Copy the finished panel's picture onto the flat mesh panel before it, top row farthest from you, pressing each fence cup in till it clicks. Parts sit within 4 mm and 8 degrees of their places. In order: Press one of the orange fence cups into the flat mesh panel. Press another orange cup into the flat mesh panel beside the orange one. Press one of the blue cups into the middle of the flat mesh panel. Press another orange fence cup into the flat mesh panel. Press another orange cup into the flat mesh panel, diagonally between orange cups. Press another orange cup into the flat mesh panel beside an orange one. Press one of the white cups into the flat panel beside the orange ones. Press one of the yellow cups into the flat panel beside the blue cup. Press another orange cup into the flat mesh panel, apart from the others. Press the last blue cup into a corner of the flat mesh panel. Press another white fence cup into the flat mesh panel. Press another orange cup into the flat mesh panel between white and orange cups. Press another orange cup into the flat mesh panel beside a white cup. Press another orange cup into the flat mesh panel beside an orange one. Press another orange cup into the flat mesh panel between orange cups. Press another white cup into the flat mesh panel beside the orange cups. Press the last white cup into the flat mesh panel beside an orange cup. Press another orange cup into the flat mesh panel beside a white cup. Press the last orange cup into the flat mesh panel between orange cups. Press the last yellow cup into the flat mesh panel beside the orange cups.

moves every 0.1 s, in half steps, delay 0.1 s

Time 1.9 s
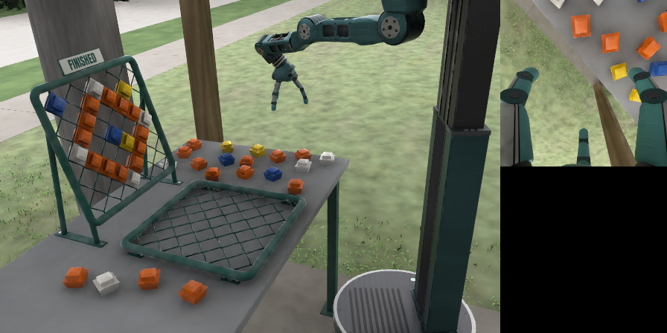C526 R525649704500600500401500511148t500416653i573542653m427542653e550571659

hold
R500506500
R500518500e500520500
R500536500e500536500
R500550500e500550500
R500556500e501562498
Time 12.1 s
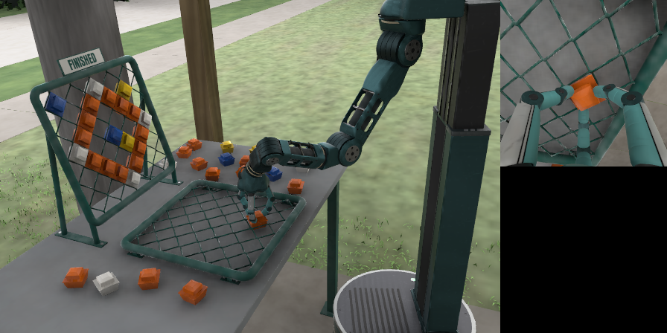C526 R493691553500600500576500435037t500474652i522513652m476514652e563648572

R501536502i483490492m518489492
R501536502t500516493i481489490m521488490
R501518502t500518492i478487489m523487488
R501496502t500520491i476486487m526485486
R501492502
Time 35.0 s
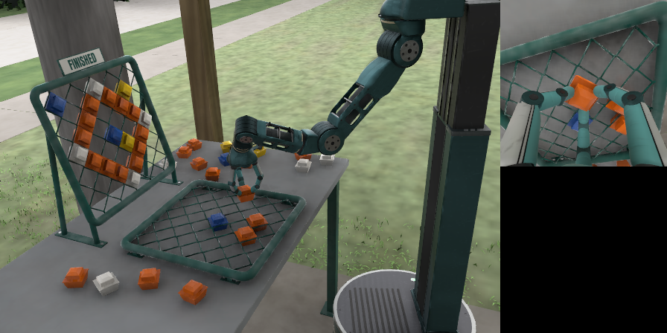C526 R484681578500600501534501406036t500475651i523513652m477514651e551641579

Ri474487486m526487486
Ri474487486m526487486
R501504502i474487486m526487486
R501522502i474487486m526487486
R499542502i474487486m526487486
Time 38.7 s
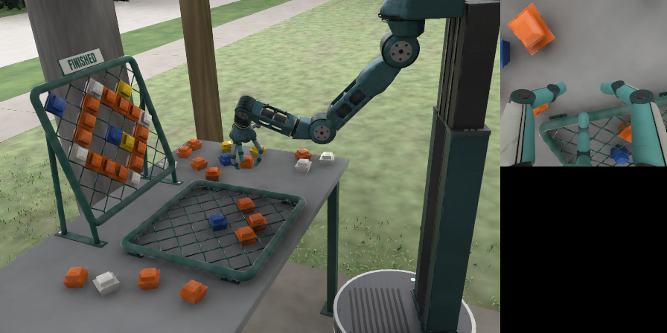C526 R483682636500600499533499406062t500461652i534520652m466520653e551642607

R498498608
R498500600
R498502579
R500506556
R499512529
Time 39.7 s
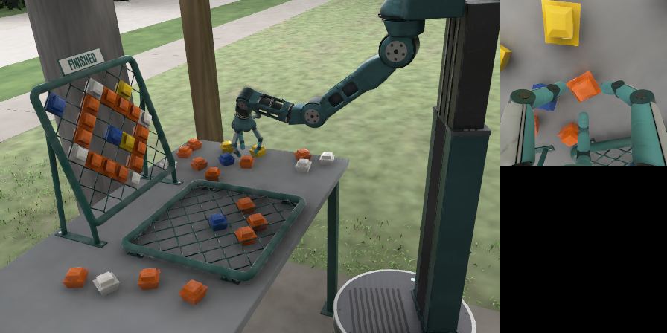C526 R483685666500600500533500406062t500461652i534520652m466520653e548634622

R498522499t500503500i498499500m503498500
R495544497t500508500i493496500m508496500
R497544497t500512500i490494500m511494500
R498528499t500512500i490494500m511494500
R500512500t500505500i491495500m505497500
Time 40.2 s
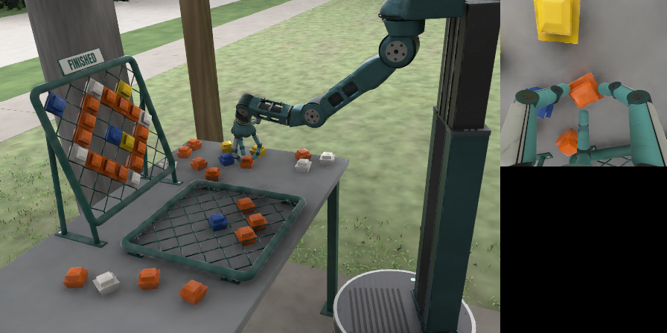C526 R482692666500600500533500406048t500468652i528516652m472516653e548634622

R502506499t500501500i499500500m501499500
Rt500509496i490494495m511493495
R500502500t500518492i481489490m521488489
R502480499t500523489i474485485m528484484
R502452499t500522490i475486486
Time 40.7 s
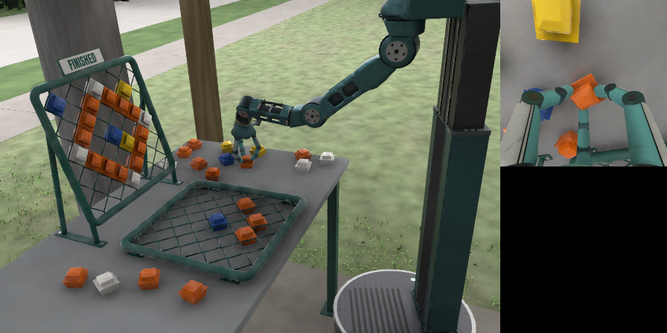C526 R482693666500600500533500406038t500473652i523514652m476514652e548634622

R501432496500498500500t500516494i483490492m520488491
R501432489t500515494i484491493m519489491
R502450468500494500500
R502472446500492500500
R503490418499488498500t500516493i482490491m520488490
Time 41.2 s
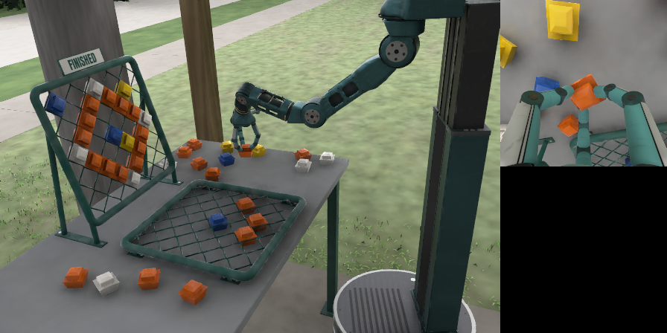C526 R483678662500600500536500407037t500473652i523513651m476514652e549636619

R504496400499486498500t500515494i484491492m519488491
R507500393500484500500m519488491
R507502393500484500500t500516493i482490492m520487490
R507502393500484500500t500515494i484491493m519488491
R505500393499484498500m519488491
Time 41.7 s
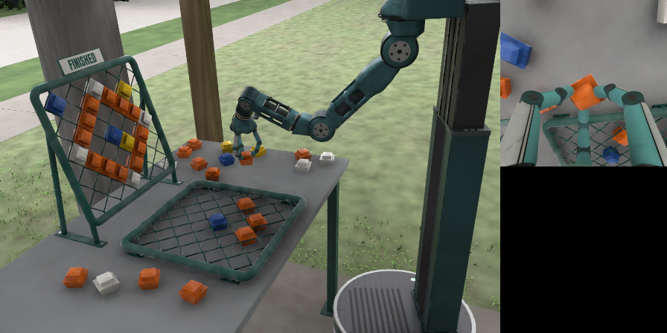C526 R484677639500600501547501412037t500473652i523513651m476514652e552643608

R506500391499484498500m519488491
R504500391498484499500m519488491
R507502393498482501500m519488491
R505500393498484501500
R507500393500484500500m519488491
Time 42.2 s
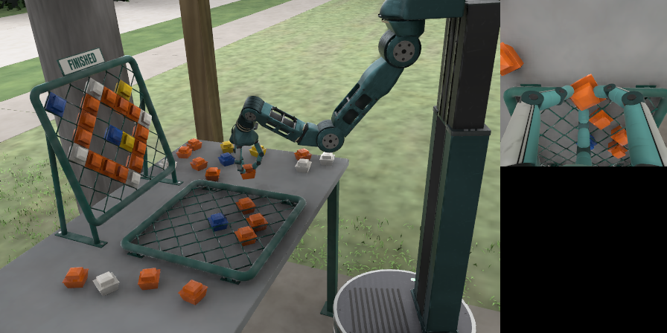C526 R485677610500600500559500419037t500473652i523513651m476514652e556647596

R507500393500484500500m519488491
R507500393500484500500m519488491
R505500393498484499500m519487491
R504500400498484499500m518487491
R504500408500486500500m518487491
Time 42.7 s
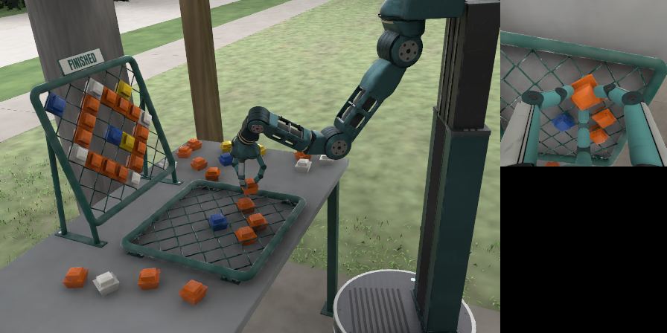C526 R487678580500600500571500430037t500473652i523513651m476514652e558647581

R504504429500490500500m518487491
R503508448498492501500m518487491
R501516473m518487491
R502518491m518487491
R501512502m518487491
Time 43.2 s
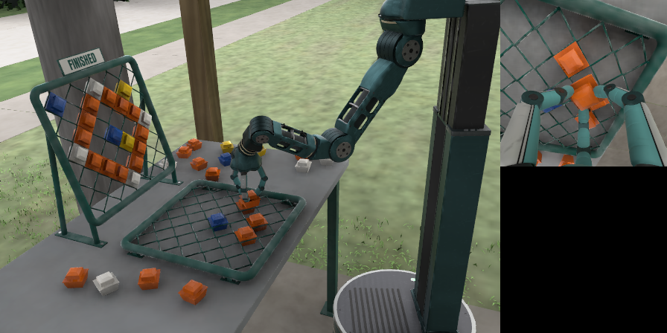C526 R488679565500600500576500435037t500473652i523513651m476514652e558646576

Rm518487491
Rm518487491
R500500500m518487491
R500504500m518487491
R500522500m518487491
R498540501500502500500m518487491
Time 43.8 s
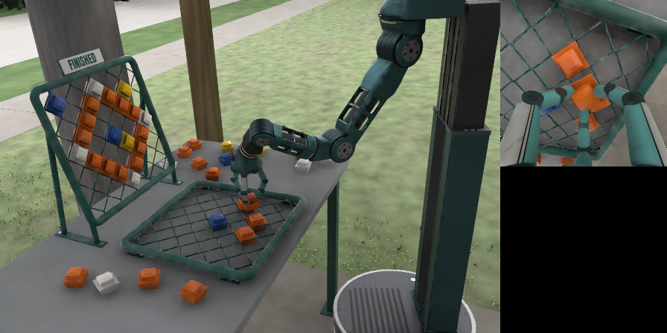C526 R488681566500600500576500435037t500473652i523513651m476514652e559647577

R498550501m518486491
R500550500500502500500m518486491
R502548499m518486491
R500544500m518486491
R500536500i483490492
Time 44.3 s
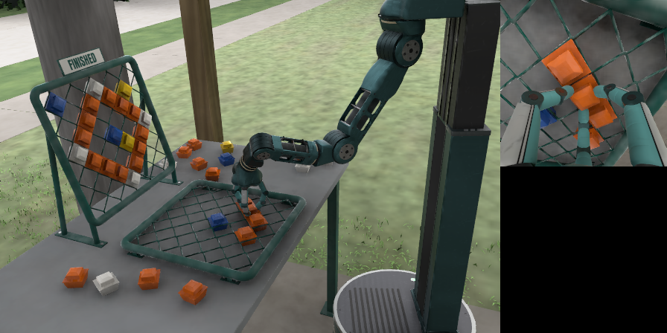C526 R487692566500600500575500434037t500473652i523513651m476514652e561648577

R498538501t500517493i480489490m522487489
R498518501t500519492i478487489m524486488
R498498501t500521491i476486487m527485486
R498494501
hold
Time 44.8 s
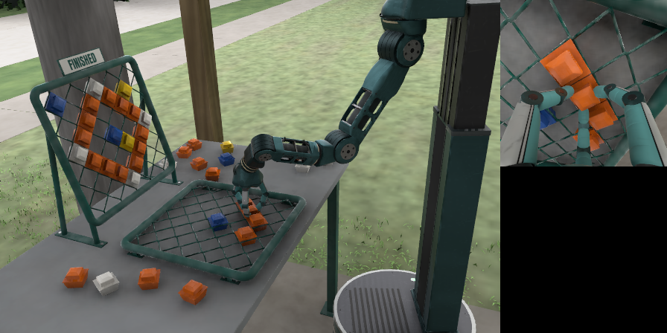C526 R488693566500600500575500434037t500474652i523513651m476514652e561649578

Ri475486487
R498494501
Rt500516494i481489491m521488490
R498496499t500506498i493496497m507496497
R498498501t500499500i500500499m499500500
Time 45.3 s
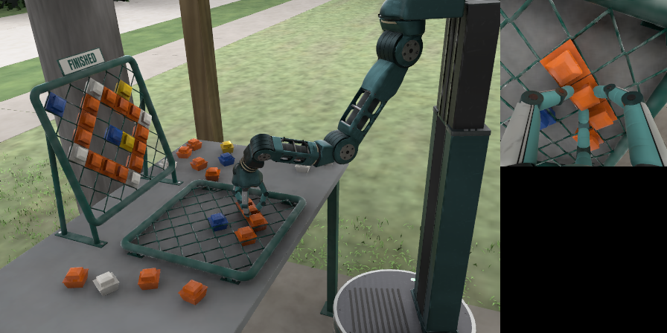C526 R488693566500600500575500434037t500473652i523513652m476514652e561648578

R498494501t500499500i501500500
R498484501t500498500i501501500m499501500
R501462504t500498500i501501500m499501500
R506446513500504500500t500494500i504503500m496502500
R519454540500510500500t500491500i508505500m492505500
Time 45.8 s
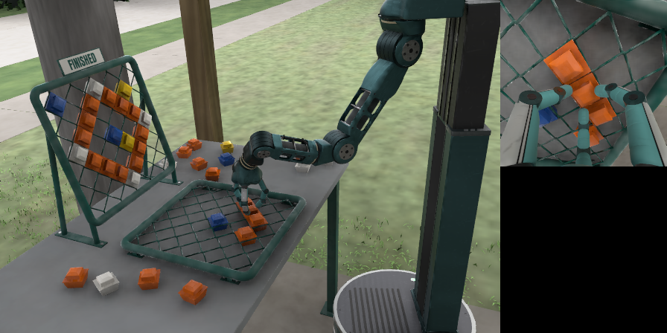C526 R487689566500600500575500434042t500470652i525514652m474515652e561648577

R536476571499516498500t500492500i508505500
R548492593501522498500t500495500
R550498601502524499500
R550502603500524500500
R550502601499524498500
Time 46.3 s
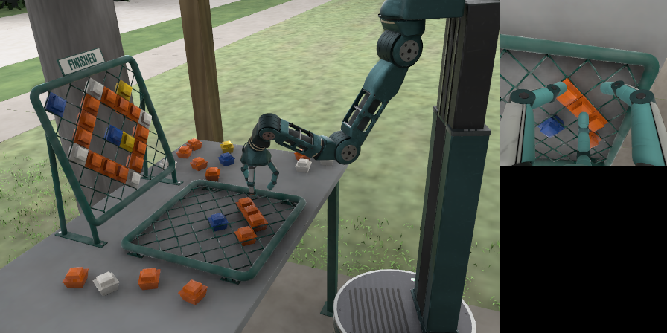C526 R496682584499600500565500424061t500461652i534519652m466520652e566653585

R550500601501524498500
R548500601502524499500
R548500603502524499500
R550500603500524500500
R550500601500524500500
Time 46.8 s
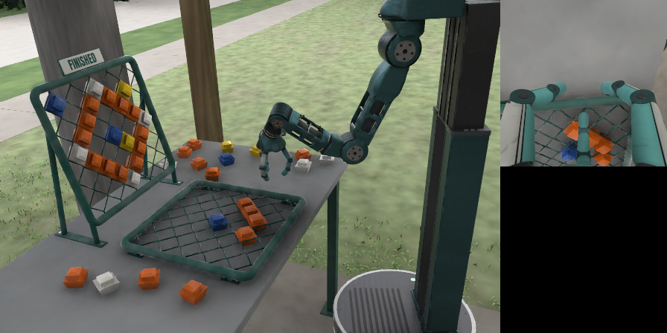C526 R509682611500600500547500411062t500461652i534520652m466520652e575658595

R550502603501524498500
R550500603501524498500
R550500603502524499500
R548500601502524499500
R548500603502524499500
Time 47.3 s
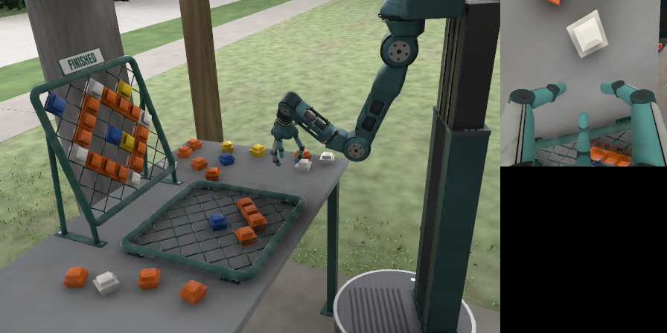C526 R522682637500600499526499404062t500461652i534520652m466520652e580659604

R548500601502524499500
R550500601502522499500
R546500595502522499500
R542500586500520500500
R533502570502516499500
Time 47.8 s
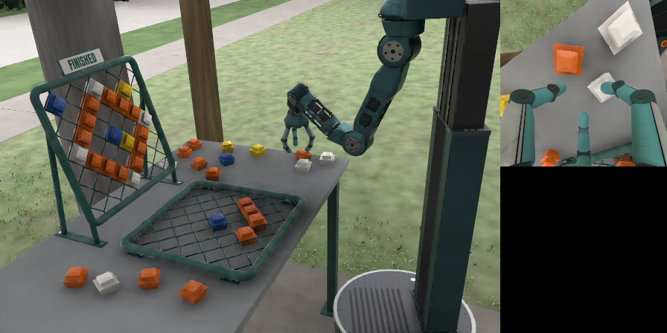C526 R535683663500600500506500400062t500461652i534520652m466520652e582658613

R526506549502512499500
R513512526
R505514509
R500510500
hold
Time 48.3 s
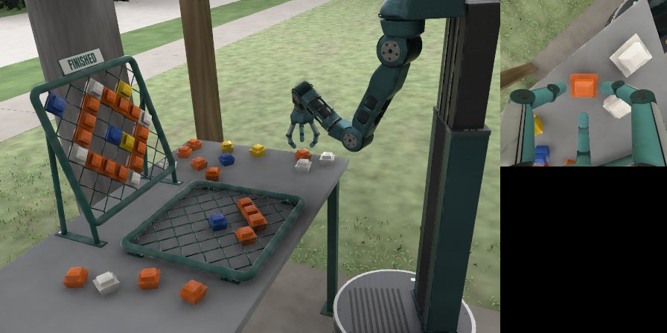C526 R540685675500600500497500400062t500461652i534520652m466520652e583657618

hold
hold
R502524499t500505500i496498500m504497500
R504544499t500511500i491495500m509495500
R504544499t500512500i491495500m510494500
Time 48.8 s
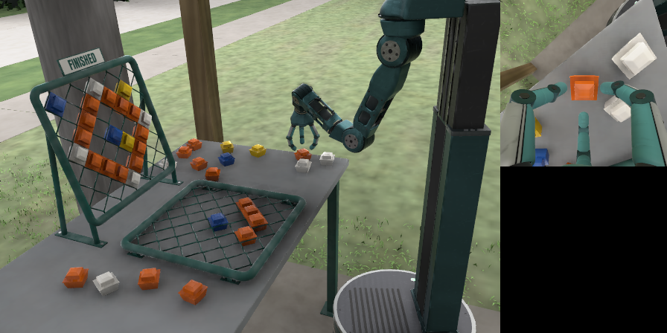C526 R540688675500600500497500400057t500463652i532519652m468519652e583658617

R500526500t500512500i491495500m510494500
R500514500t500505500i492495500m504498500
Rt500499500i501501500m504498500
Rt500505498i494497498m506497498
R500502500t500515494i484491493m516491492
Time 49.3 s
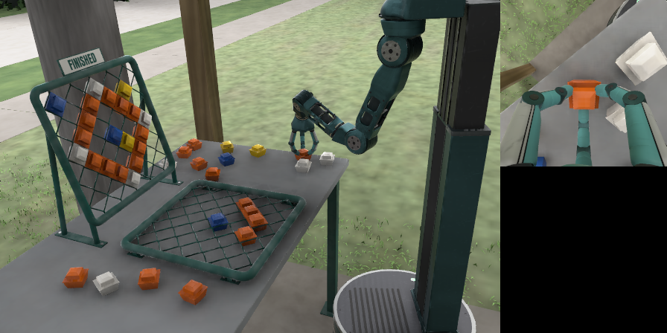C526 R540692675500600500497500400039t500472653i526515652m477513652e585659615

R502480499t500522490i475485487m524486486
R500452500t500523490i473484486m525486486
R497434497t500516494i480488491m517490492
R495432489500496500500t500515494i481489491m516491493
R486450471500492500500
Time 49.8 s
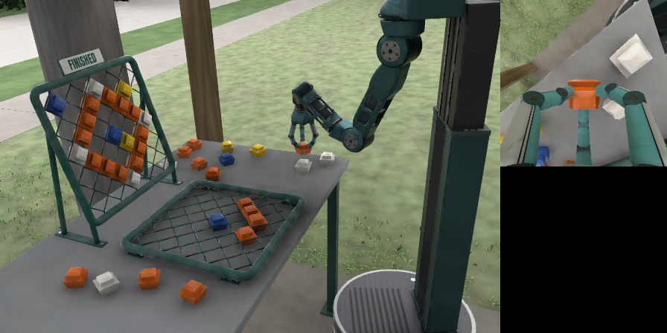C526 R540683674500600500497500400035t500474652i525514652m479512651e583658617

R476472450500486500500
R465490424499480498500
R457496408499474498500
R451500401498472501500
R451500401498472501500t500517493i480487490m517490491
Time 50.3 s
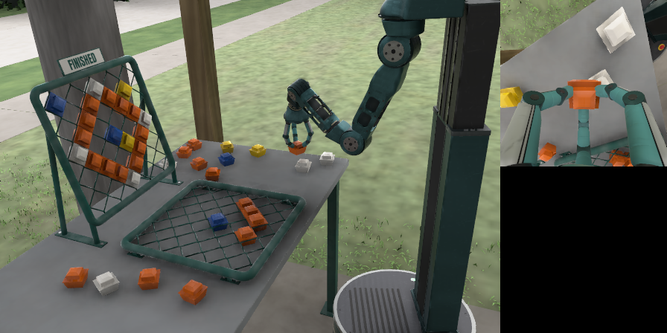C526 R531677654500600501517501401036t500474652i525514652m479512651e580658610

R451500401498472501500t500516493i482488491m516491492
R453500401498472501500i482488491
R453500401498472501500t500517493i480487490m517490491
R453500401500472500500t500516493i482488491m516491492
R451500401500472500500i482488491
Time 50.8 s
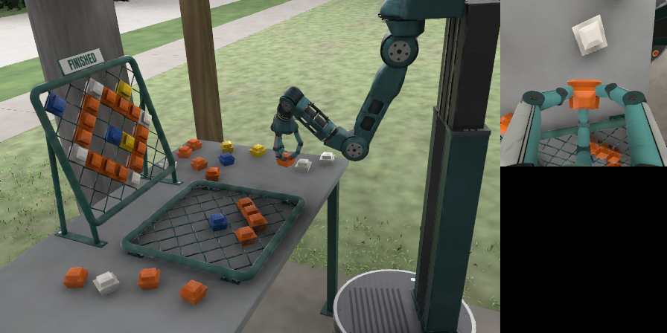C526 R519677629500600501541500409035t500474652i525514652m479512651e578659601

R451500401498472501500i482487491
R451500403498472501500t500517493i481487490m517490492
R453500403498472501500t500516494i482487491m516491493
R453500401498472501500t500518492i479486489m518489491
R451500401498472501500t500516493i481487490m516490492
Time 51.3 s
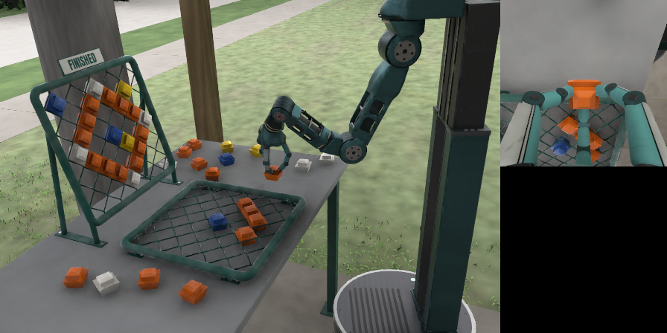C526 R507677605501600500560500420035t500474652i525514652m479512652e573657595

R451500401498472501500i482487491m516491493
R453500401499472502500t500518492i480485489m518489490
R453500401499472502500t500516493i481486490m516490492
R453500401500470500500t500518492i480485489m518489490
R451498401500472500500t500517493i481486490m517490492
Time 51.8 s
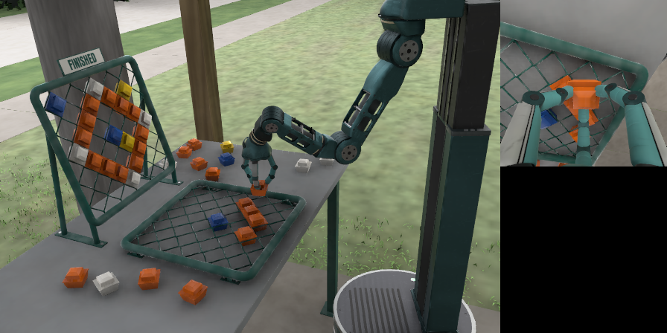C526 R495678580500600500579500438035t500474652i525514652m479512651e565652585

R451498403498472501500t500519492i478484488m519489490
R453500403498472501500t500521490i476483486m522487488
R453500401498472501500t500522490i475482485m523487487
R453498401499472502500i475482485
R451498403499472502500i475482485
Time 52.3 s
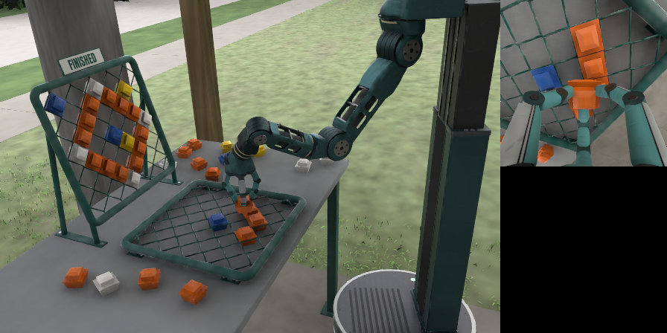C526 R482678554501600500592499460035t500475652i524514652m479512651e556643573

R455500409499474502500i475482485
R459500416498476501500i475482485
R468504434498480501500i475482485
R477508454499486502500i475482485
R488516476i475482485
